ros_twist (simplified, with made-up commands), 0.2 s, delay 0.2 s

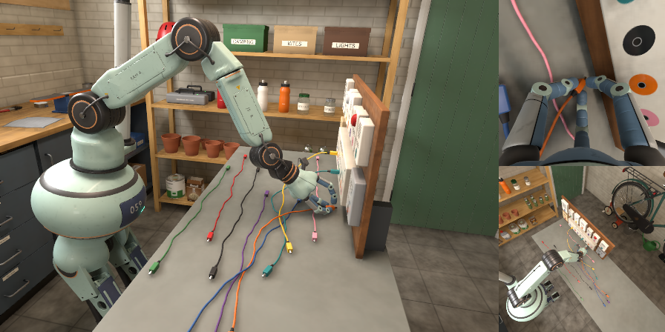R 672 57 19, 74 26 -62, 58 -72 39, 15, tips 0 -15 147, 14 8 147, -14 8 147. Base. Camera 621 -855 477, -19 91 -36, 98 22 3

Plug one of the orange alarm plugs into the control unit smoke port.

twist: {linear: {x: 0.000, y: 0.002, z: -0.004}, angular: {x: 0.00, y: 0.00, z: 0.00}}
gripper: {position: 0.009}
thumb: {thumb_x: 0.000, thumb_y: -0.012, thumb_z: 0.000}
index: {index_x: -0.019, index_y: -0.008, index_z: -0.002}
middle: {middle_x: -0.011, middle_y: 0.006, middle_z: 0.000}
cmd_vel: {linear: {x: 0.000, y: 0.000}, angular: {z: 0.00}}
